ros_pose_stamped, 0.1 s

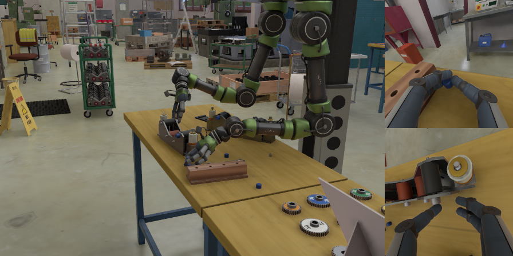R 547 -127 81, 19 36 -91, 23 -92 -32, 26, tips 0 -22 146, 12 21 147, -12 21 147. L 541 302 36, 67 63 -39, 55 -78 -31, 4, tips 0 12 144, 12 -2 144, -12 -17 147. Base. Camera 688 1615 595, -11 -95 -30, -99 12 0
right_pose: {position: {x: 0.5467, y: -0.1269, z: 0.0810}, orientation: {x: -0.973, y: -0.098, z: -0.117, w: 0.174}}
right_gripper: {position: 0.0259}
right_thumb: {thumb_x: 0.0000, thumb_y: -0.0219, thumb_z: 0.1456}
right_index: {index_x: 0.0115, index_y: 0.0210, index_z: 0.1468}
right_middle: {middle_x: -0.0115, middle_y: 0.0212, middle_z: 0.1466}
left_pose: {position: {x: 0.5412, y: 0.3018, z: 0.0359}, orientation: {x: -0.815, y: -0.169, z: -0.474, w: 0.288}}
left_gripper: {position: 0.0044}
left_thumb: {thumb_x: 0.0000, thumb_y: 0.0121, thumb_z: 0.1442}
left_index: {index_x: 0.0115, index_y: -0.0022, index_z: 0.1441}
left_middle: {middle_x: -0.0115, middle_y: -0.0166, middle_z: 0.1469}
base: {forward: 0.0000, left: 0.0000, turn_left: 0.000}

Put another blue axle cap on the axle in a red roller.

right_pose: {position: {x: 0.5401, y: -0.1293, z: 0.0823}, orientation: {x: -0.973, y: -0.097, z: -0.117, w: 0.174}}
right_gripper: {position: 0.0261}
right_index: {index_x: 0.0115, index_y: 0.0214, index_z: 0.1467}
right_middle: {middle_x: -0.0115, middle_y: 0.0208, middle_z: 0.1465}
left_pose: {position: {x: 0.5411, y: 0.3017, z: 0.0360}, orientation: {x: -0.815, y: -0.169, z: -0.474, w: 0.288}}
left_gripper: {position: 0.0000}
left_thumb: {thumb_x: 0.0000, thumb_y: 0.0075, thumb_z: 0.1427}
left_index: {index_x: 0.0115, index_y: -0.0013, index_z: 0.1441}
left_middle: {middle_x: -0.0115, middle_y: -0.0074, middle_z: 0.1436}
base: {forward: -0.0001, left: 0.0000, turn_left: 0.000}
